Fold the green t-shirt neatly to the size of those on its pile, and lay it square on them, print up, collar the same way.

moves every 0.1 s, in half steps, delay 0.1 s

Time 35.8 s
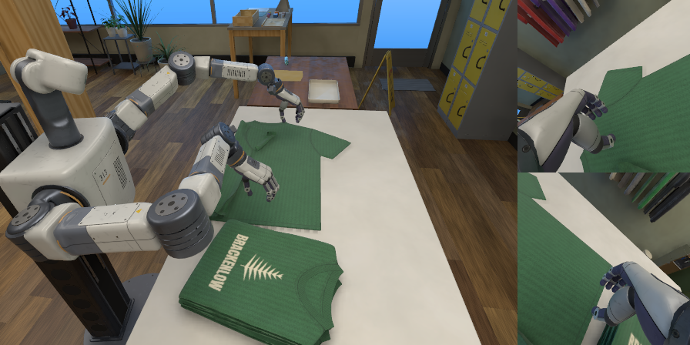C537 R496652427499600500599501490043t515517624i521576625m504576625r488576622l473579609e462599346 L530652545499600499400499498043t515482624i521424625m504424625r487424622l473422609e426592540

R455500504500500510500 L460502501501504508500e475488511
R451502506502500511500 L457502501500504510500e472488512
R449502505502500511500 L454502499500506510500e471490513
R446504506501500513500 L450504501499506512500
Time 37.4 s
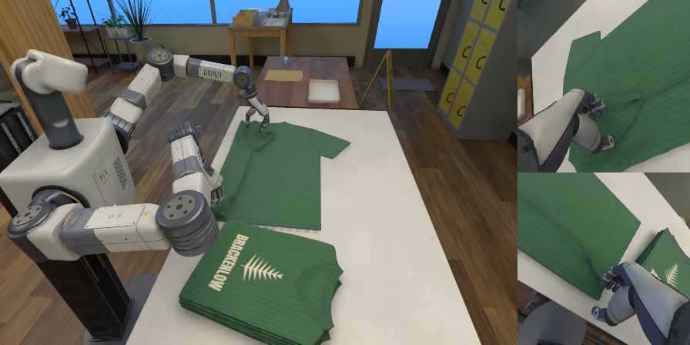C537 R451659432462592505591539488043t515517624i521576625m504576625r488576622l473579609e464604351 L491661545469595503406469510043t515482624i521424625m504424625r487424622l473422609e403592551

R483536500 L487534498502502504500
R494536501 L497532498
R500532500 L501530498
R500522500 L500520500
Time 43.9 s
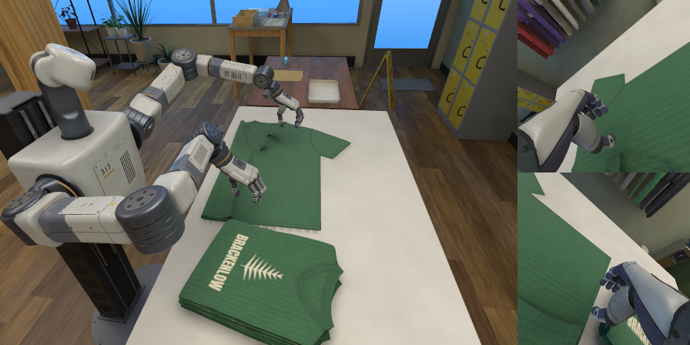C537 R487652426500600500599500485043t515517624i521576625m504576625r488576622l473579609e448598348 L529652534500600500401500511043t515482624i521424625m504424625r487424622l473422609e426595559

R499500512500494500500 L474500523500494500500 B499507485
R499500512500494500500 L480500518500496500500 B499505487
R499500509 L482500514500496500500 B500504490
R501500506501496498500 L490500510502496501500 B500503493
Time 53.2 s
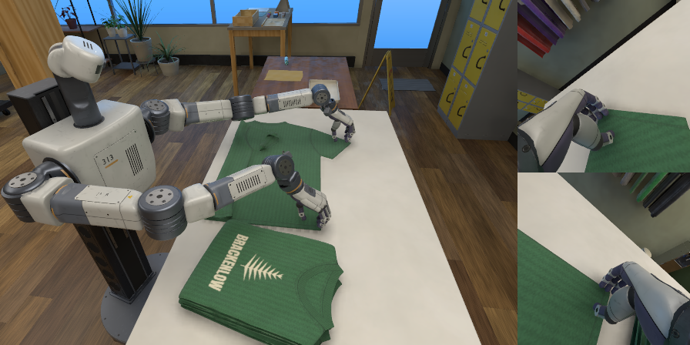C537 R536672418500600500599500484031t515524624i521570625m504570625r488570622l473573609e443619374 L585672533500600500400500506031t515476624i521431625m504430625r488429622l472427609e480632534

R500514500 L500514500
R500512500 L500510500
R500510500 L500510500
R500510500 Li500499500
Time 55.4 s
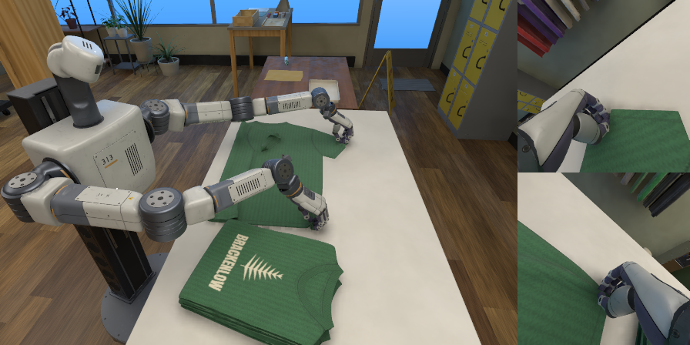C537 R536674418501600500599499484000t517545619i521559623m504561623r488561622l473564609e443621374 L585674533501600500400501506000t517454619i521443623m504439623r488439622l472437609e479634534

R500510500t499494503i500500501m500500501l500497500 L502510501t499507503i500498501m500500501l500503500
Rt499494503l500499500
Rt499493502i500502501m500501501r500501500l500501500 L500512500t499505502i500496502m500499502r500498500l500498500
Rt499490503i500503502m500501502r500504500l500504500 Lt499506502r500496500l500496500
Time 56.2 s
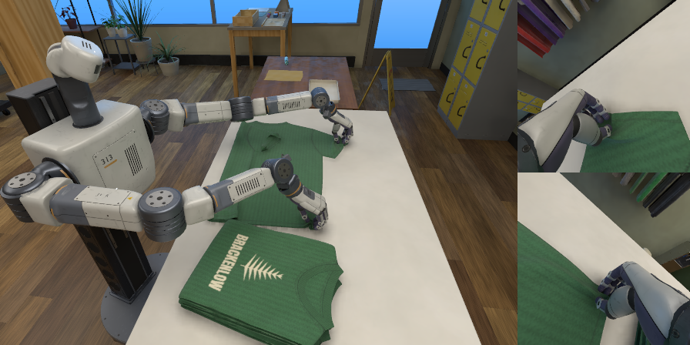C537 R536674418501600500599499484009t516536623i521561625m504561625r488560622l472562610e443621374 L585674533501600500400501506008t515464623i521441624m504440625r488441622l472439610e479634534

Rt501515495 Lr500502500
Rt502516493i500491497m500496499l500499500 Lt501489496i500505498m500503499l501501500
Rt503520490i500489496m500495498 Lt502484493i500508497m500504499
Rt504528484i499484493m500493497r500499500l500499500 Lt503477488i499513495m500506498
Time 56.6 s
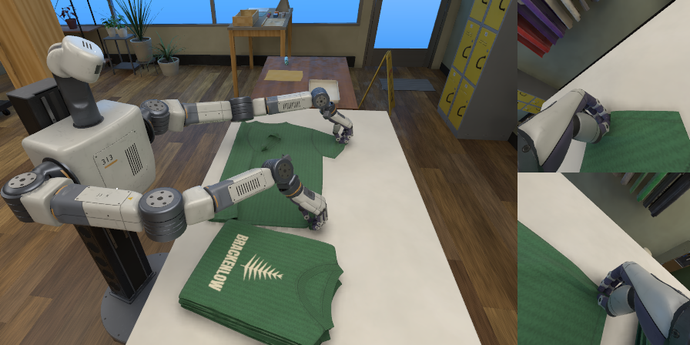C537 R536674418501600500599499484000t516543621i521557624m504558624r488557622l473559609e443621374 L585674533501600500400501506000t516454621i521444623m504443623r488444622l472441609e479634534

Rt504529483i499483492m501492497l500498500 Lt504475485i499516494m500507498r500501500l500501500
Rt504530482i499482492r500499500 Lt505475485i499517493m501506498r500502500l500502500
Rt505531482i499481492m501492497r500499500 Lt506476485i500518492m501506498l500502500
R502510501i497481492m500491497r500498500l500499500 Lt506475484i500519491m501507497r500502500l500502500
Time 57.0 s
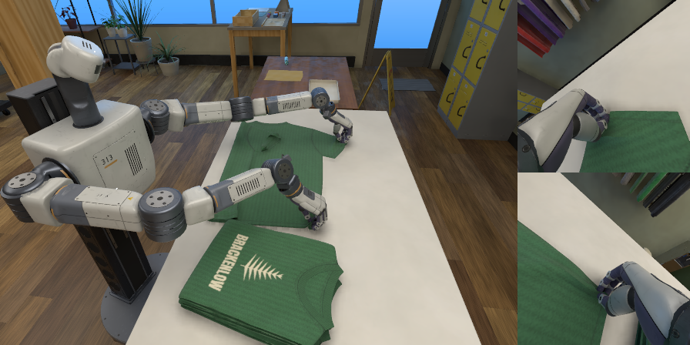C537 R536674418501600500599499484000t515546620i523556624m505557624r488556622l472557610e443621374 L585674533501600499400501506000t514449619i520444624m504446623r488445622l473443609e479634534

Rm500491496l500499500 Li497518492r500502500l500502500
R501512498i496481492m500490496r500498500l500498500 L502510501t505477485i496514494m500508497r500502500
Rt508529483i501480491 Li499515493
Ri501479491 Lr500501500l500501500
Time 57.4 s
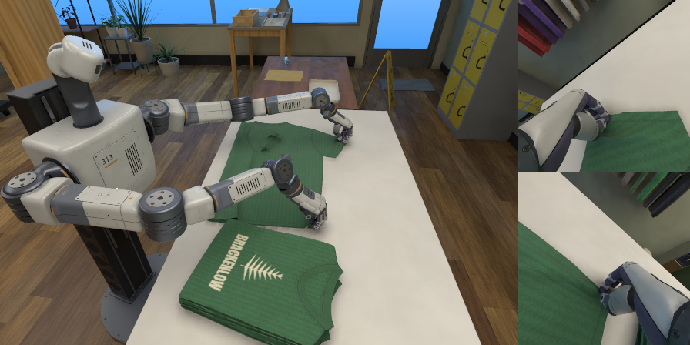C537 R536674418501600500599499484000t512547620i519556624m504557624r488553622l472555610e443621374 L585674533501600499400501506000t513447618i521449623m504446623r488447622l473445609e479634534

R501512498t508529482m501490496r500499500 Li499515492m501508497r500501500
Rl500499500 Lt507477485i498515493l500501500
Rt508530481i500479490m501488495 L502510501t501511507i499496503m500499503r500504500l500504500
Rr500499500 Lt501510507i499498503m500501503r500505500l500505500
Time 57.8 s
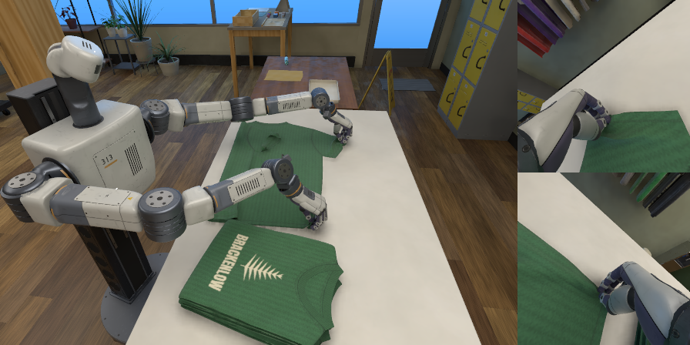C537 R536674418501600500599499484000t513547621i521556625m504557625r488552622l472554610e443621374 L585674533501600500400501506000t514446618i522450623m504446623r488448622l472446609e479634534

Lt501508505i499499502m500502502
Lt502504503i499504500m500505500
Li499505499m500506500
Li499506499
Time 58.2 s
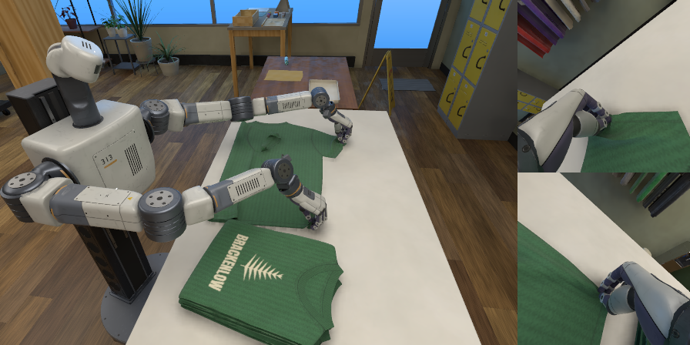C537 R536674418501600500599499484000t513547621i520556625m504557625r488552622l472554609e443621374 L585674533501600499400501506000t513449623i522448626m503448626r488453622l472451609e479634534

Lt504488495i498512496m501507497
Lt506472485i497521491m502511494
Lt508461476i496526487m502514492
hold
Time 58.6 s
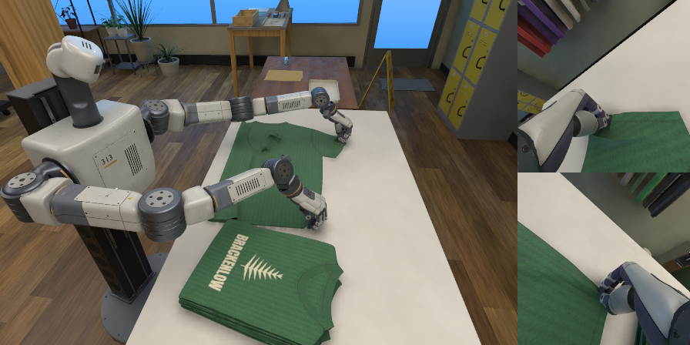C537 R536674418501600500599499484000t513547621i520556625m504557625r488552622l472554609e443621374 L585674533501600500400501506000t514449623i522450626m505450626r488453622l472451609e480634534

hold
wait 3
R502510501500498503500 L499508504
R502506501 L496500505
R499502502 L496492505502500501500
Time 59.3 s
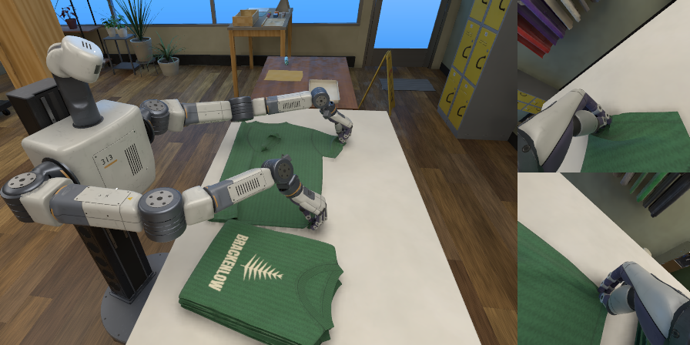C537 R536674418501600500599499484000t513547621i520556625m504557625r488552622l472554609e443621374 L585674533501600500400501506000t513448623i522451625m503450625r488453622l472451609e479634534

R499502502502500501500 L498492503
hold
L500498500
hold
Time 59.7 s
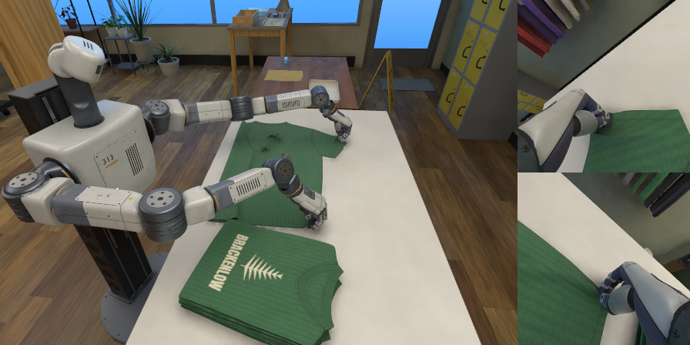C537 R536674418500600500599500485000t513547621i520556625m504557625r488552622l472554609e443621374 L584673534500600500400500506000t513447623i522451625m503450626r488453622l472451609e479633535

hold
R500500500
L500496500
L500488500
L500480500499500502500t507466479i496522488m502513493r500499500
L498478499t505482490i498512494m501506496r500495500l499495500
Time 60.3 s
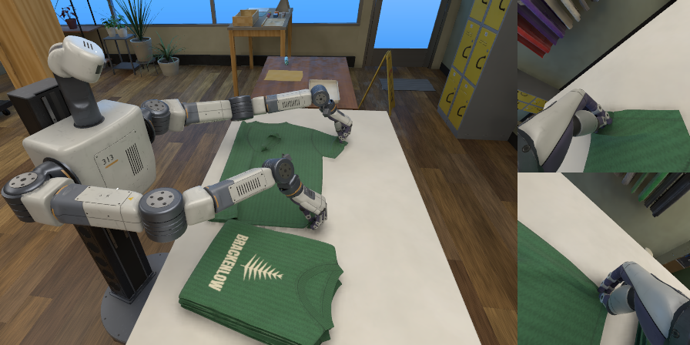C537 R536674418500600500599500485000t513547621i520556625m504557625r488552622l472554609e443621374 L584672533500600500400500506000t513447622i522451625m503450626r488453622l472451609e479633535

L497484498t503502499i499501498m501499498r500492500l500494500
L497490498t502519502i498484501m501486500r500485501l500485500
L496496499500500497500t500518502i498492501m500493500r500494500l500494500
Lt500529503i501483502m500488500r500489499l500489500
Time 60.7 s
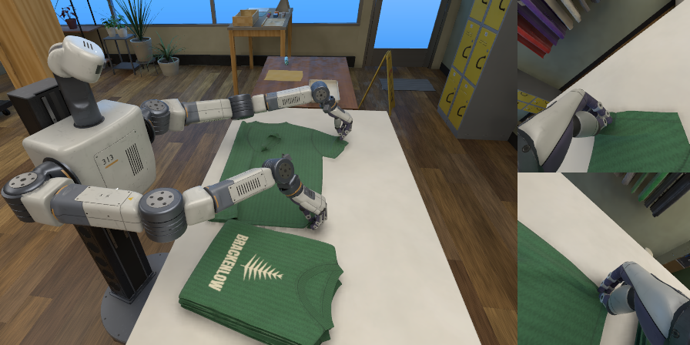C537 R536674418500600500599500485000t513547621i520556625m504557625r488552622l472554609e443621374 L584668533500600500400500506000t514447620i523449624m503447625r488444622l472444610e479632536

L496500499500500497500t501517502i500492501m500494500r500495499l501494500
Lt500517500i499485500m501485500r500489500l501486500
Lt500507501i499494500m501493501l500492500
Lt500511501i499489500m500489501r500488500l500489500
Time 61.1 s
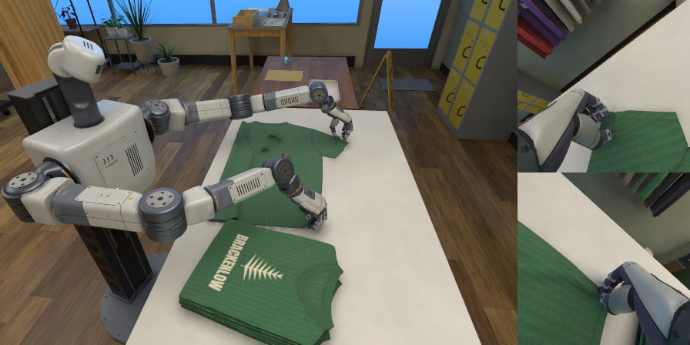C537 R536674418500600500599500485000t513547621i520556625m504557625r488552622l472554609e443621374 L583668533502600500400502506024t514473623i522433626m504434625r488434621l473432610e477632538

Lt501507501i499494499m500494500
hold
hold
hold
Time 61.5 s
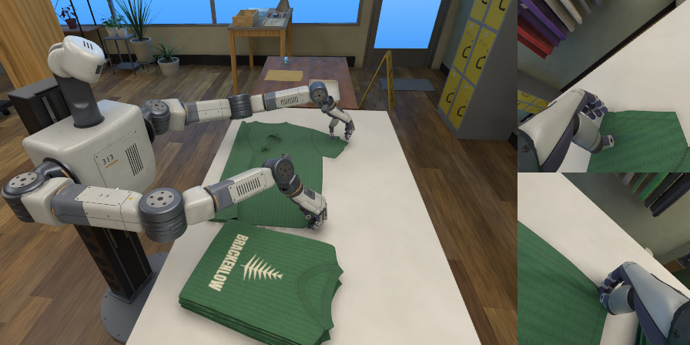C537 R536674418500600500599500485000t513547621i520556625m504557625r488552622l472554609e443621374 L583668533502600500400502506044t515483625i521424625m504424626r487423621l472421610e477632538

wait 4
L498504499
L494512498501500498500
L491520499
L488526499500500497500
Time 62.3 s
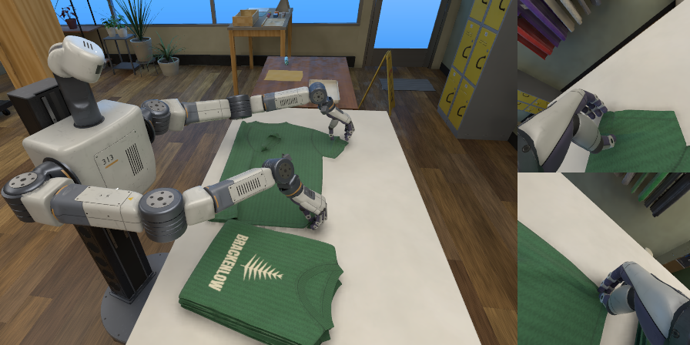C537 R536674418500600500599500485000t513547621i520556625m504557625r488552622l472554609e443621374 L583669533502600500400502507045t515484625i521423625m504423625r487422621l473421610e477633538

L491524499
L494520498
L498516499
L498514499
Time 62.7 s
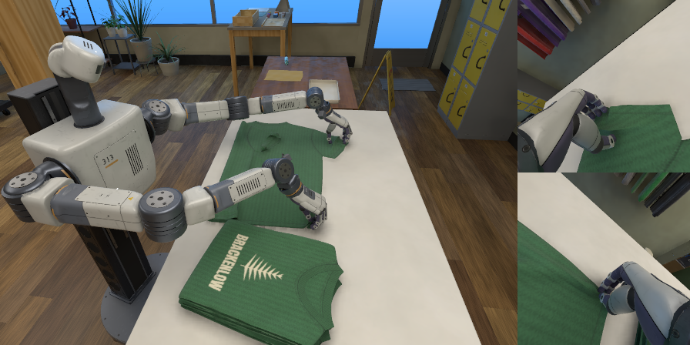C537 R536674418500600500599500485000t513547621i520556625m504557625r488552622l472554609e443621374 L581673532503600500400503507045t515483625i521423625m504423625r487422621l473421610e474636541

L500514500
hold
L503512500
hold
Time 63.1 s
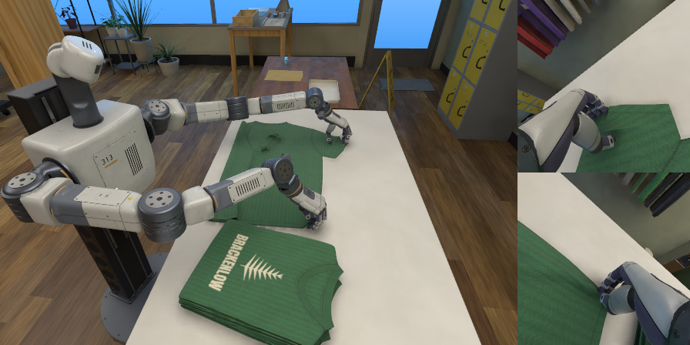C537 R536674418500600500599500485000t513547621i520556625m504557625r488552622l472554609e443621374 L581674532503600500400503507045t515483624i521423625m504423625r487422621l473421610e474636541

Lt501501500
Lt501501500
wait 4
Lt501498500i500501500m500501500r500506500l500505499
Lt501489499i500505500m500503500
Lt502481497i500509499m500505499
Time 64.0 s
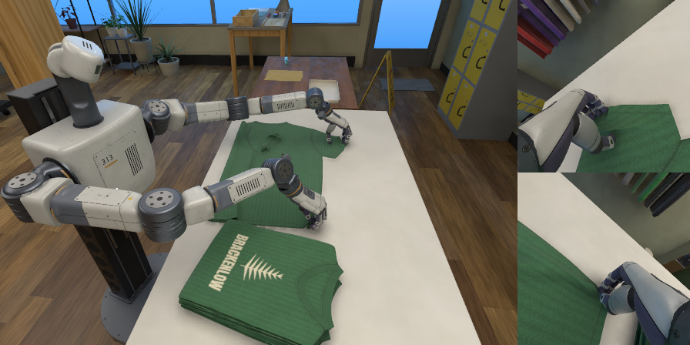C537 R536674418500600500599500485000t513547621i520556625m504557625r488552622l472554609e443621374 L581674532503600500400503507044t514483624i521424625m504424625r487425621l473424609e474636541

Lt502480496i500510499m500506499r500503500l500502500
Lt501486497i500508499m500506499r500504500l500504500
Lt500496500i500504500r500505500l500506500
L499508502t499503502i500501500m500503500r500505500l500506500
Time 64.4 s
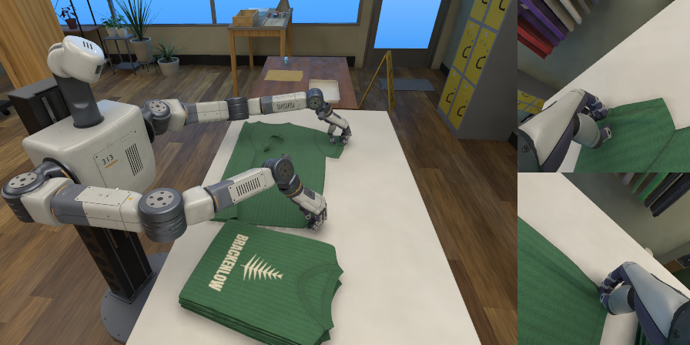C537 R536674418500600500599500485000t513547621i520556625m504557625r488552622l472554609e443621374 L581674532503600500400504507017t516464621i521433624m504430624r488430621l472427609e474636541

L499510502t499505502r500505500l500505500
Lt500505502i500499501r500504500
Lt500506502m500501501l500502500
hold
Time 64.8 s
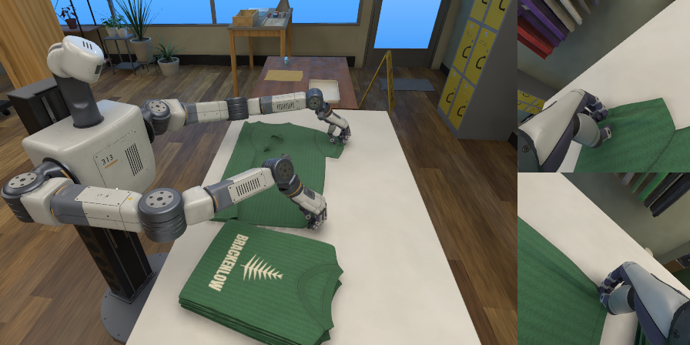C537 R536674418500600500599500485000t513547621i520556625m504557625r488552622l472554609e443621374 L581674532504600500400504507017t516465622i521434624m504433624r488436621l472434609e474636541

Lt499507502i500497501m500499501r500497500l500497500
Lt499510501i500495500m500497500r500493500l500493500
Lt499511501i500495500m500496500r500492500l500492500
Lt500511501i500495500m500496500
Lt500510502m500497501
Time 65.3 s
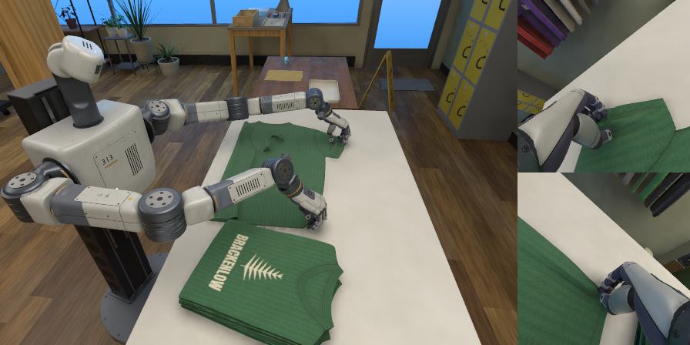C537 R536674418500600500599500485000t513547621i520556625m504557625r488552622l472554609e443621374 L581674532504600500400504507025t515471623i521431625m504431625r488431621l472429609e474636541

Lt500506502i500497501r500502500l500502500
L500514500t500497500i500502500m500501500r500505500l500505500
Lt501489498i500506499m500504499
L500514500t502484496i500509498m500505498r500503500
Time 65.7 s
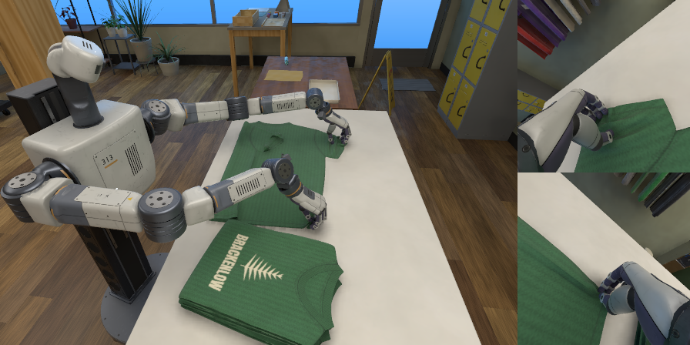C537 R536674418500600500599500485000t513547621i520556625m504557625r488552622l472554609e443621374 L581674532504600500400504507031t515474624i521428625m504428626r487431621l472429609e474636541

L502512501t502483495i500509498m500505498r500502500l500502500
Lt501490497i500507499m500504499r500502500l500502500
Lt500493498i500505499m500504500r500503500l500503500
Li500504499m500504500r500503500
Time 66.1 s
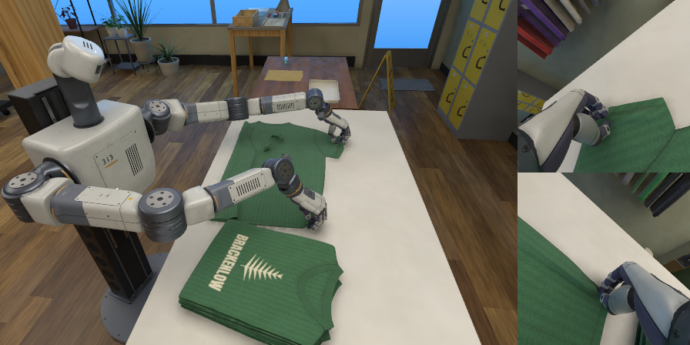C537 R536674418500600500599500485000t513547621i520556625m504557625r488552622l472554609e443621374 L581674532504600500400504507007t516458620i521437623m504434623r488434621l472432609e474636541

L500510500t500495499i500504500m500504500r500503500l501503500
Ll501503500
L499512502r500503500l500503500
Lt500499500r500503500l500503500
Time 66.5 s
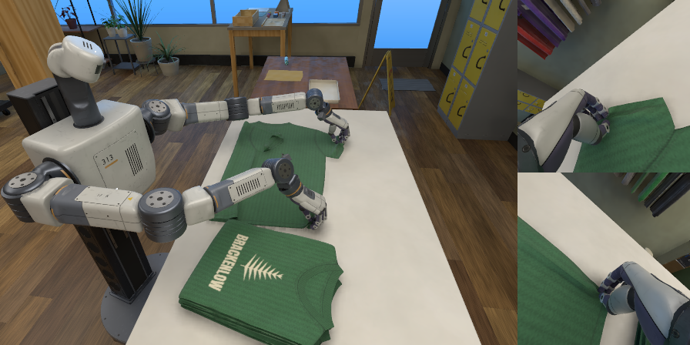C537 R536674418500600500599500485000t513547621i520556625m504557625r488552622l472554609e443621374 L581674532504600500400504507001t516455620i521440623m504438623r488438621l472435609e474636542

Lt500498500m500502501
L502512501
Lt501493498i500506499m500503500r500501500l500501500
Lt501491497i499507498m500503499r500502500l500502500
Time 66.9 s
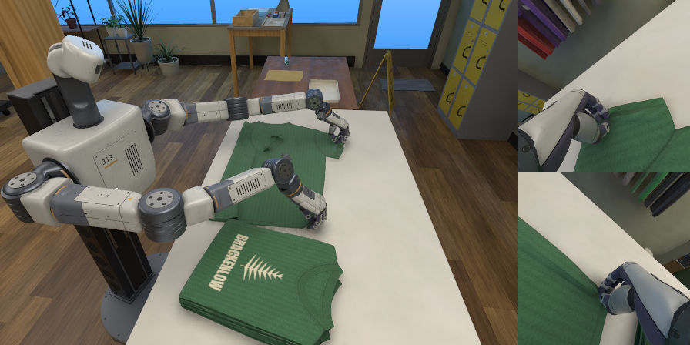C537 R536674418500600500599500485000t513547621i520556625m504557625r488552622l472554609e443621374 L581674532504600499400504507000t516456621i521440624m504440624r488441621l473439609e474636542

Li499507498m500503499
Lt501490496i499508498m500503499r500502500l500502500
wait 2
Lt501489495i500509497m500503499r500501500l500501500
hold
L499512502r500501500
hold
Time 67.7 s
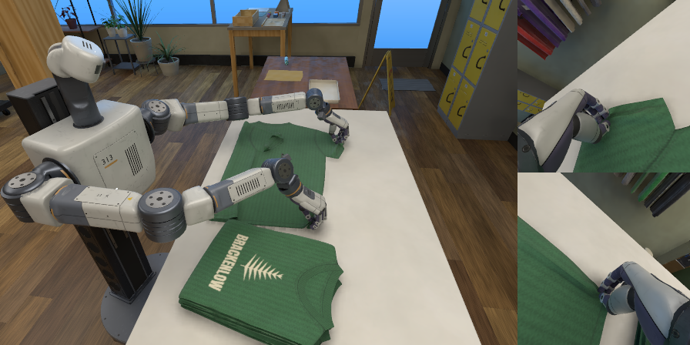C537 R536674418500600500599500485000t513547621i520556625m504557625r488552622l472554609e443621374 L581674532504600499400504507000t516455621i521441624m504443624r488444622l472442609e474636541

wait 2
R502500501 L499506502502500501500
R502496501 L499500502
R500494500498500499500 L498494503l500501500
R500492500 L496486502
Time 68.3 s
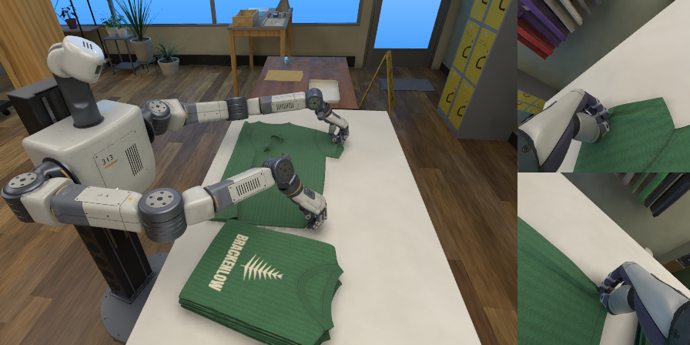C537 R536674418500600500599500485000t513547621i520556625m504557625r488552622l472554609e443620374 L581674532504600500400504507000t516455621i521441624m504443623r488444622l472442609e474636542

R497490500500500497500 L494478501
R496490502 L493476500501500498500
R496490499500500497500 L492476501
R496490499500500497500 L490478503500500497500
